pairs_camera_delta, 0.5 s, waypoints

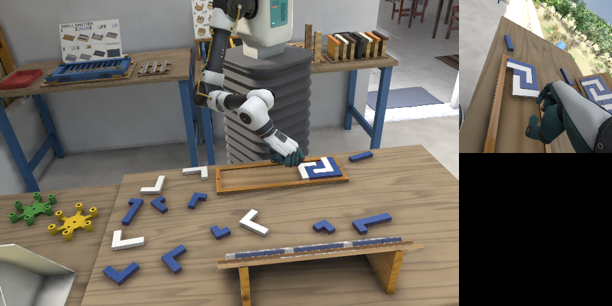R 187 43 1184, 9 82 56, 91 16 -38, 15, tips 17 26 106, 17 68 107, 7 43 74, -10 40 66, -22 39 59. Base. Camera 1536, -8 -85 -52

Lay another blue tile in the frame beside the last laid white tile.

position x=-70 y=+15 z=-14 rotation rx=+2.4 ry=+33.7 rz=+21.3 grip=+1 thumb thumb_x=+0 thumb_y=+0 thumb_z=+0 index index_x=+0 index_y=+1 index_z=+1 middle middle_x=+0 middle_y=+0 middle_z=+0 ring ring_x=+0 ring_y=+0 ring_z=+0 little little_x=+0 little_y=+0 little_z=+0 | base forward=+0 left=+0 turn_left=+0.0
